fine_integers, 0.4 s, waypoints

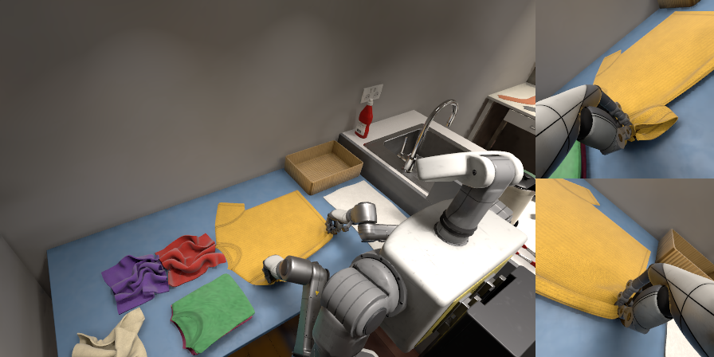R 473 -170 25, -3 0 -100, 100 0 -3, 0, tips 20 55 129, 28 63 136, 6 60 135, -11 56 131. L 397 175 51, -2 0 -100, -100 0 2, 0, tips 20 -57 128, 24 -67 137, 6 -60 135, -11 -55 131. Base. Camera -95 582 1081, 62 -43 -66, -53 -85 5
47298,-17027,2523,-22017,-22105,338,0,1976,5520,12905,2794,6266,13553,604,6048,13496,-1088,5634,13131,39679,17492,5091,22125,-22088,-223,0,2005,-5664,12842,2432,-6692,13692,623,-5970,13490,-1099,-5516,13136,0,0,0

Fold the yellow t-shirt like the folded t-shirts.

48130,-17021,3766,-21683,-21757,1054,0,2276,8220,11205,2055,3705,12372,597,4739,12878,-1088,5535,13131,42500,17495,8743,21807,-21771,-1019,0,2203,-8138,11322,2032,-3586,12290,591,-4737,12871,-1099,-5413,13136,-8,1,2
